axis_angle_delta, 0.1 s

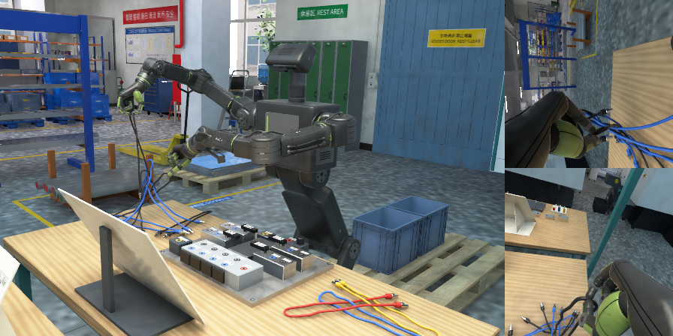R 482 -406 399, 12 32 -94, 93 -38 -1, 0, tips 18 36 106, 19 52 108, 6 45 63, -10 43 56, -22 41 51. L 396 -284 195, 59 -34 -74, 50 86 1, 0, tips 15 -37 125, 16 -54 126, 6 -45 63, -10 -43 56, -22 -42 51. Base. Camera 1358 1113 612, -69 -69 -23, -71 70 3

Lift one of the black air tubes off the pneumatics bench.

right position: 0.0 0.0 0.0; thumb: 0.0 0.6 -0.3; index: 0.2 -0.7 -0.4; middle: 0.0 0.0 0.1; ring: 0.0 0.0 0.0; little: 0.0 0.0 0.0
left position: 0.0 0.0 0.0; gripper: 0.0; thumb: 0.1 -1.4 -0.5; index: 0.2 1.6 -0.6; middle: 0.0 0.0 0.0; ring: 0.0 0.0 0.0; little: 0.0 0.0 0.0
base: 0.0 0.0 0.0
